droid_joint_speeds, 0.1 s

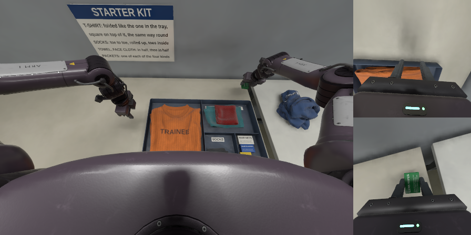R joints 85 42 -124 47 -36 10 -60, 680 -467 86, 40 -8 -91, -19 -98 0, 39. L joints 103 55 -120 117 -68 -6 58, 425 235 150, 8 1 -100, 100 -3 8, 44. Torso joints 823. Base. Head 0 63. Camera 120 -1 693, 45 0 -89, 0 -100 0

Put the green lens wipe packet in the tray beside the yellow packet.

[0.37, 0.96, 0.20, 1.42, -0.20, -0.64, -0.17, 0.66, 0.02, 0.00, 0.01, 0.01, -0.02, 0.01, 0.01, 0.60, -0.007, 0.000, 0.000, 0.00, 0.00, 0.00]
